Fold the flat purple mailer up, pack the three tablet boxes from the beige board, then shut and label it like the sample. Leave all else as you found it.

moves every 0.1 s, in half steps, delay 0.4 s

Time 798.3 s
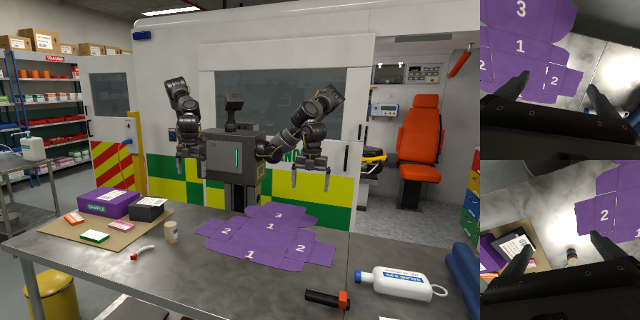C515 R453593540500600500591500459110e429503603 L572597505500600500591500459110e602515561

hold
R500496500 L500496500
R500488500e500488500 L500486500e500488500
R500474500e500474500 L500472500e500474500
R498460501e500460500 L498460501e500460500
R498450501e500454503 L498450501e498452501
R498442501e501450504 L498442501e495448504
R500446500e500452503 L500446500e497450503
R500450500e501454502 L500452500e500452500
R500456500e500454500 L500456500e502456499
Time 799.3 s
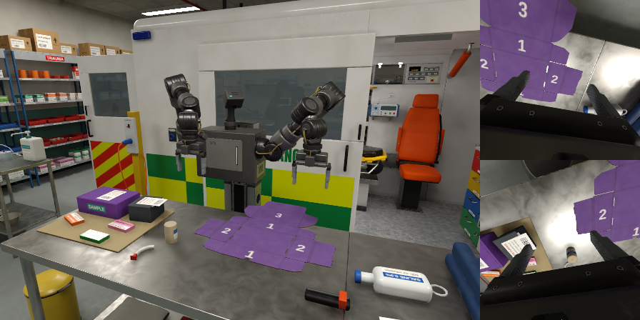C515 R453588540500600500591500459110e429497603 L572591505500600500591500459110e602508561

R500454500e500454500 L500454500e500454500
R500454500e500454500 L500452500e500454500
R498456501e500454500 L498456501e500454500
R498458501e500456500 L498458501e502456499
R498456501e500456500 L500458500e502456499
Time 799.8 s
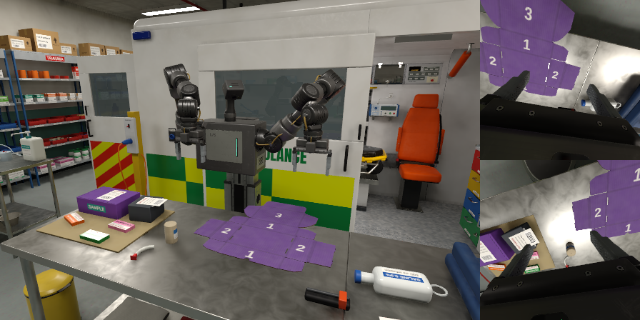C515 R453576540500600500591500459110e429488604 L572580505500600500591500459110e601499561

R500452500e500454500 L500452500e500454500
R500454500e500454500 L500454500e500454500
R501454502e500454500 L501454502e500454500
R501456502e499454498 L501456502e500454500
R500460500e497456497 L498458501e503456497
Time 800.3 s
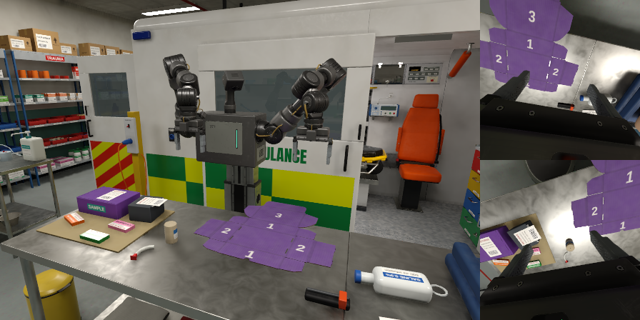C515 R453564540500600500591500459110e429474604 L572568505500600500591500459110e601486561

R500468500e498458494 L498468501e506462495
R498482501e499472496 L500482500e505476496
hold
L500498500
hold
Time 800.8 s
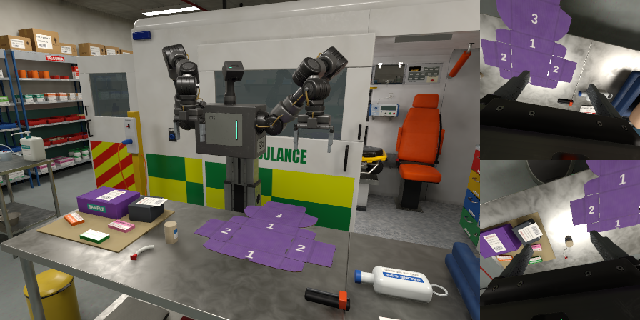C515 R453553540500600500591500459110e429463603 L572557505500600500591500459110e602475561

hold
hold
R500498500
L501500502
L504504505501502504500
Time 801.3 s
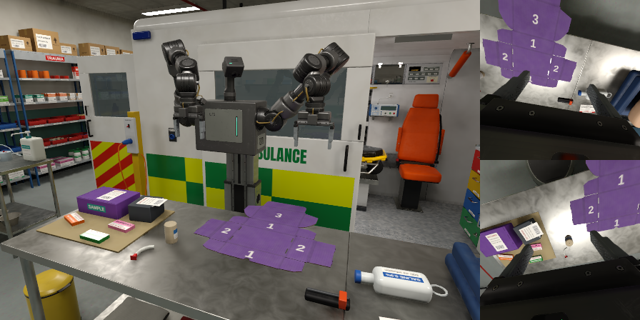C515 R453552540500600500591500459110e429462603 L572556505500600500591500459110e602474561

L506510511504504507500
L507518518506506513500
L508526522507508518500e537528511
L506532529509512524500e547536516
L503540534510514528500e554544515
L496546539511518532500e561558514
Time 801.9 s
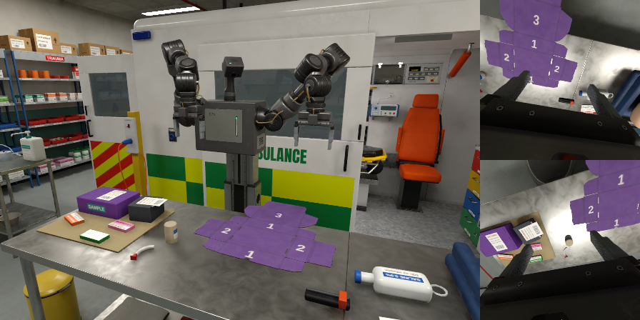C515 R453552540500600500591500459110e429462603 L572556506498600501591503458110e604475561

L489550543511522538500e566570513
L480554545510526544500e568584513
L472556544507528549500e566596510
L464560541503530550500e562608506
L453562534497534552500e551618496
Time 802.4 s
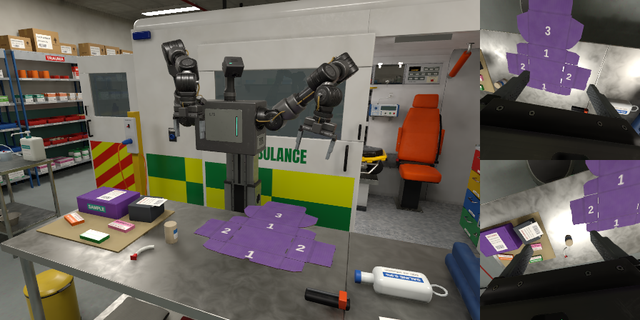C515 R453552540500600500591500459110e429462603 L573566514475596511582527449110e619488565

L445564522492536553500e544628487
L440568509485534551500e529636479
L434572493480534548500e515642464
L425578482473536543500e495640450
L416582474467538538500e476632440
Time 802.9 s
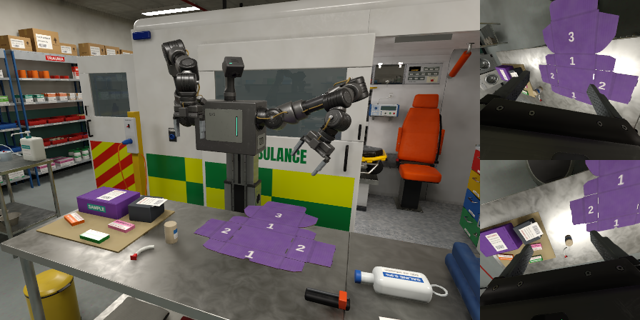C515 R453552540500600500591500459110e429462603 L566579523446581523553554434110e631509566

L403584471464540532500e454620426
L388578471461544528500e434602412
L379574476458548522500e418582404
L372564481456554519500e402566404
L369554487453558516500e388546400
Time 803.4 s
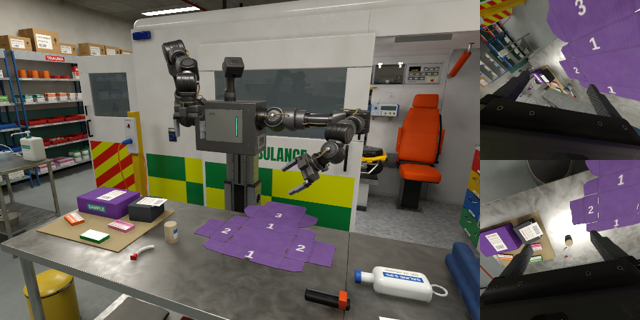C515 R453552540500600500591500459110e429462603 L547599521425559531503550413110e630548553

L372546490449562511500e377520399
L380538490447566508500e371498407
L390530490446568504500e365476412
L403524487445570499500e364456424
L418516483445570496500e365442435
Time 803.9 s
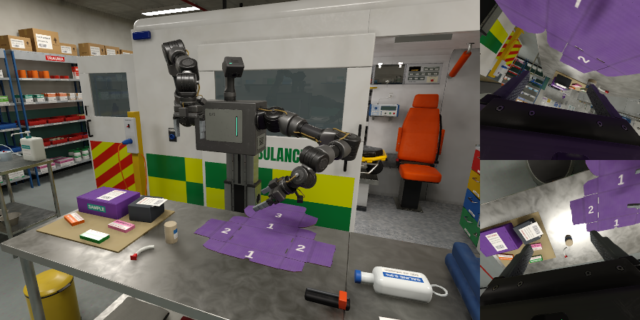C515 R453552540500600500591500459110e429462603 L517615516431559543457514411110e606563529

L435508476445568494500e374430449
L449502470447566489500e380424465
L462496461449564485500e383420475
Re499498498 L471488456453560484500e392418486
L482482450455554483500e404422497
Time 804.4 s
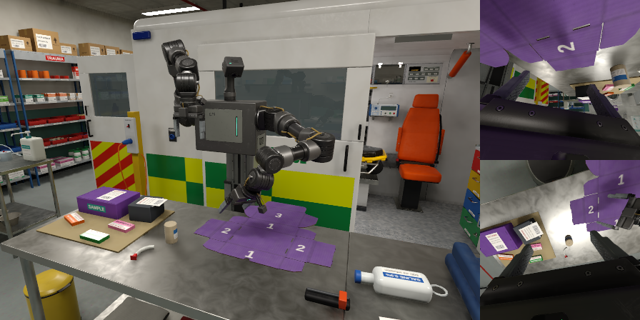C515 R453552540500600500591500459110e429462603 L493622513457578545414481452110e573552511

L486474446457550483500e419420503
L493474448462544482500e424430509
L496468451467538483500e436438511
L500468456473530483500e448450512
L499472464478524487500e458460512
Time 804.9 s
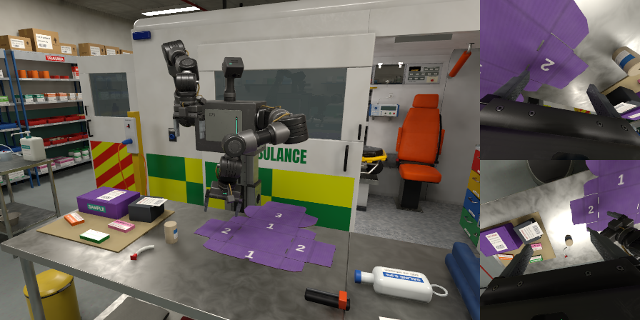C515 R453552540500600500591500459110e429462603 L485619502486596523402484508110e548533508

L500476472484518490500e468466511
L500484482489512493500
L501492489495506497500
hold
hold
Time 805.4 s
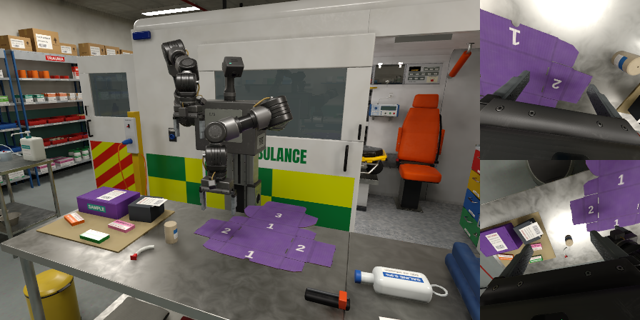C515 R453552540500600500591500459110e429462603 L485613491502600502407502537110e536521511

hold
hold
R477520498500532500490 L500498503500500500460
R456540495499564498480e444522471 L498498504499500498460
R440556493499584498500e425534463 L497500503499500498460
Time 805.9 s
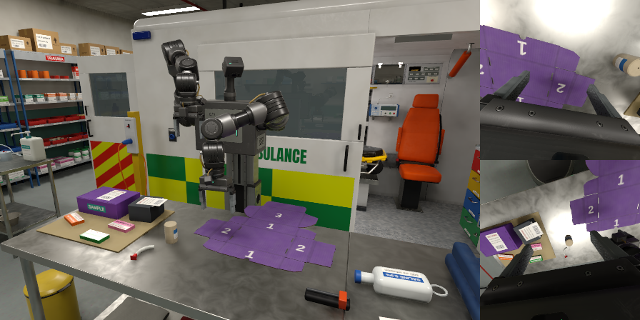C515 R453552540500600500591500459110e429462603 L485611489505600498409505541110e535520511

R437556490499584498480e424538465 L494502499500500500460
R435558491500586500500e432540468 L497502500500500500460
R442554493499584498490 L502498499500500500460
R445554494498584501500 L504498502500500500460
R444554492498584501490e433550473 L501498502500500500465
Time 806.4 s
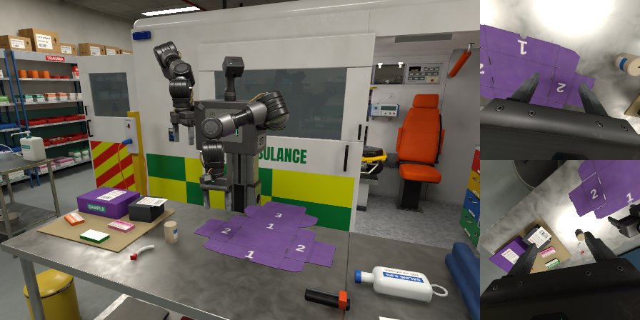C515 R443561538501600499562499422080e417468597 L484611490505600498409506541063e534520511

R441554492498584501500
R440556493497584500490
R440554493498584501500
R441554495498586501490
R442552493498586501500
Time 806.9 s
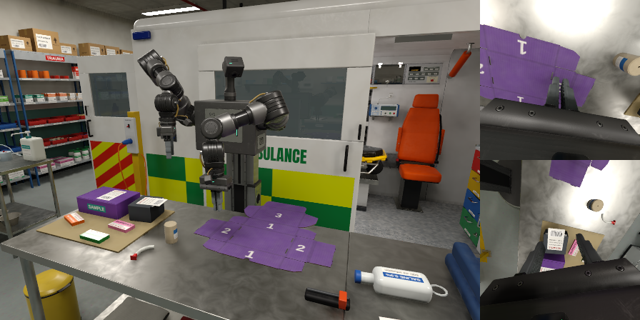C515 R431573537500600498503498400060e405476592 L485611490505600497409506541000e535519511

R442554493498584501490
R441556492498584501500e453560487
R440556493498584501490e453566487 L500500500
R440556493498586501500
R441552495500584503490
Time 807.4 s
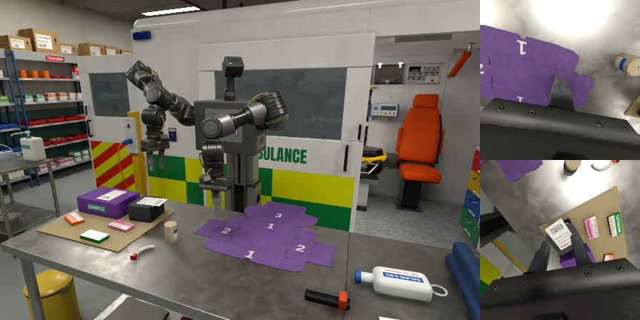C515 R416586535498600498437497423033e391488587 L485611490505600497409506541000e534519511

R442554493500584503500
R444552492500584503490
R442554493500584503500
R445552494498580501500
R462536498498552501500
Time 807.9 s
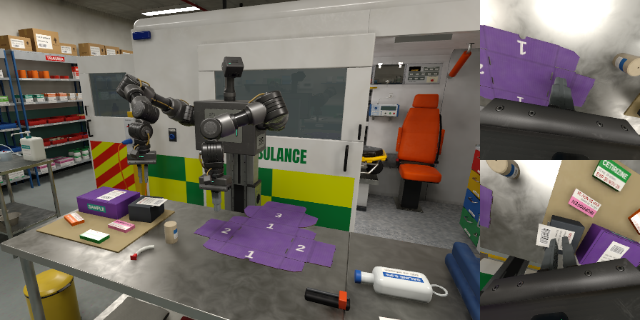C515 R400601533496600500401496490010e379505584 L484611490505600497409506541000e535520511

R483514498
R498498501500504500500
R503496500
hold
hold
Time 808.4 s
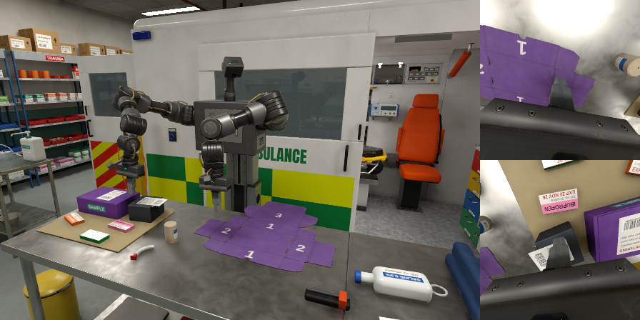C515 R390611532496600502409495541000e375515583 L484611490505600498409506541000e535520511

B500500501
B500500506
B500500513
B500500521
R504500499 L504500499 B500500528
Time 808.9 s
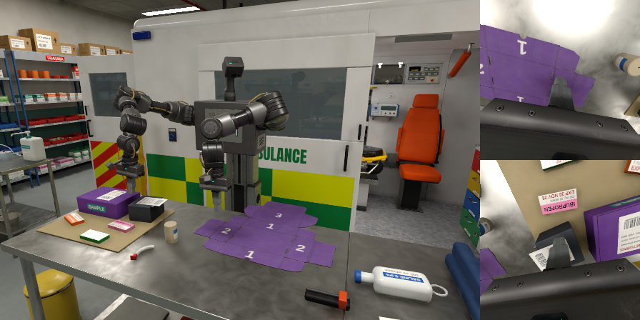C515 R390611531496600502409495541000e375515583 L485611490505600498409506541000e535520511

B500500535
R503500497 B500500542
L503500500500498500500 B500500548
B500500553
B500500559
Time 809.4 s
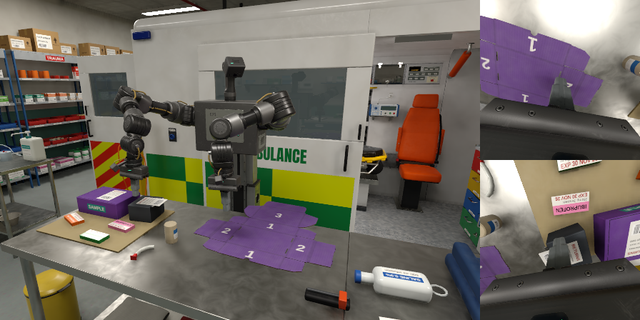C515 R399611524496600502406495534000e380515574 L497611489505600498406506534000e545520515

B500500564
B500500569
B500500574
R503498500 B500500578
B500500582
